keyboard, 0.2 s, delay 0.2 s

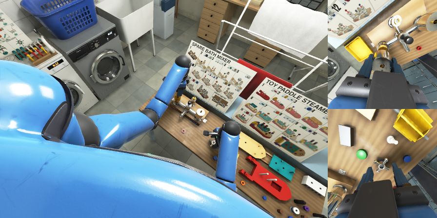R 306 811 211, 0 100 0, 6 0 -100, 56. L 93 690 500, 0 100 0, 11 0 -99, 51. Base. Camera 868, 0 88 47, 100 0 0

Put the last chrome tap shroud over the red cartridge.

R> a1 f8 w1 L> a1 f3 s2 x6
